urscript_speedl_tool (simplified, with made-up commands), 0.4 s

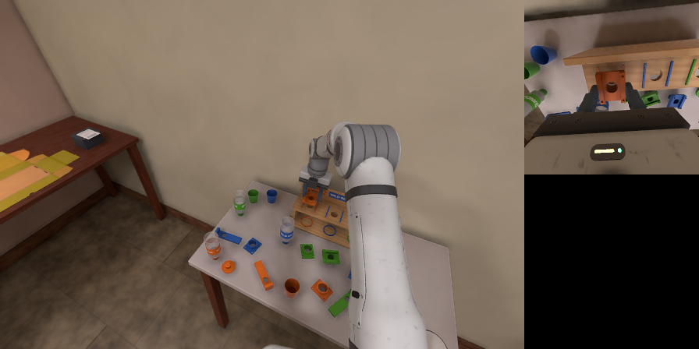R 197 678 666, -1 100 0, 89 0 -45, 49. Base. Camera 856, 0 65 76, 100 0 0

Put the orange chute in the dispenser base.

speedl(in_tool([0.001, 0.000, 0.009, -0.01, 0.00, 0.02]), a=5)
rq_move(165)
set_base([0.000, 0.000, 0.000])
